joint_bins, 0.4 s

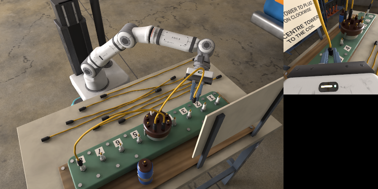R joints -32 39 53 -58 85 91, 728 192 159, 51 -68 -53, -81 -58 -3, 15. Torso joints 196. Base. Camera 1095 -310 867, -55 36 -76, 57 82 -3

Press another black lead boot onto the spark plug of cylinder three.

132 124 153 102 113 138 0 128 128 128 128
